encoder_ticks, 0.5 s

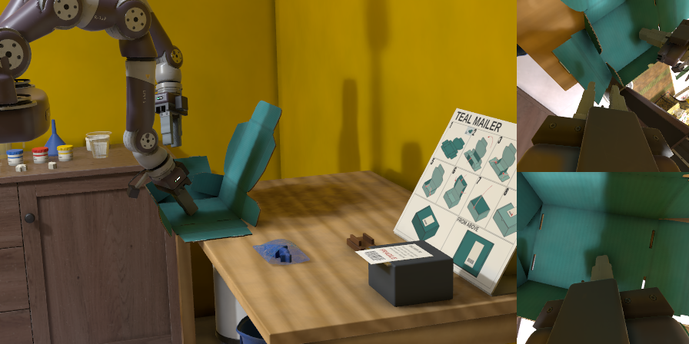R joints -20 56 33 95 -2 -38 0, 469 -35 800, 51 19 -84, 36 -93 0, 0. L joints 8 37 30 84 31 40 -75, 467 180 931, -6 -35 -94, -64 -70 30, 29. Torso joints 782. Base. Camera 132 -2035 1322, 24 95 -21, 97 -25 -4
1824,2686,2427,3125,2031,1621,2052,0,2143,2469,2384,3008,2402,2500,1195,29,782,0,0,2048

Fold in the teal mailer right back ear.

1823,2702,2425,3111,2029,1629,2054,0,1965,2502,2402,2955,2307,2399,1031,47,781,0,0,2048
